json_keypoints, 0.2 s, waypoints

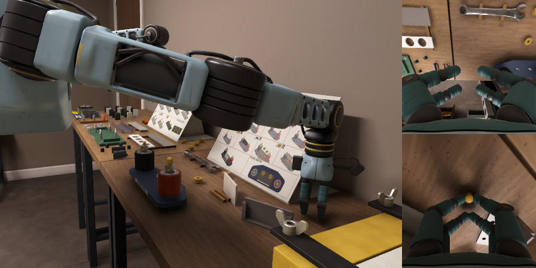R 601 -285 19, 0 0 -100, -79 -61 0, 10, tips 18 -13 130, 19 13 130, -19 6 128, -19 -7 128. L 424 261 205, 0 -1 -100, 2 -100 1, 24, tips 19 20 109, 19 -20 109, -19 -19 109, -19 20 109. Base. Camera 62 -745 334, 46 86 -21, 88 -47 3
{"right": {"points": [600.2, -284.8, 138.6, 612.4, -276.1, 18.6, 588.9, -294.4, 18.6], "thumb": [18.3, -12.7, 130.3], "index": [18.6, 13.3, 130.5], "middle": [-18.6, 6.1, 127.8], "ring": [-18.6, -6.6, 128.3]}, "left": {"points": [423.9, 261.4, 325.2, 424.1, 238.8, 205.4, 423.4, 282.4, 205.1], "thumb": [18.6, 19.9, 109.2], "index": [18.6, -20.0, 109.4], "middle": [-18.6, -19.5, 109.1], "ring": [-18.6, 19.5, 109.3]}, "base": [0.0, 0.0, 0.000]}

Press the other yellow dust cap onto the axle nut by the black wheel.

{"right": {"points": [595.9, -279.9, 168.2, 604.5, -273.5, 48.2, 588.7, -285.8, 48.1], "thumb": [18.3, -4.9, 127.2], "index": [18.6, 0.3, 125.3], "middle": [-18.6, 1.1, 125.6], "ring": [-18.6, -1.6, 126.0]}, "left": {"points": [422.8, 261.7, 325.3, 423.2, 239.5, 205.3, 423.0, 283.4, 205.2], "thumb": [18.6, 20.1, 109.2], "index": [18.6, -20.2, 109.3], "middle": [-18.6, -19.8, 108.2], "ring": [-18.6, 19.7, 108.5]}, "base": [0.1, -0.3, 0.000]}
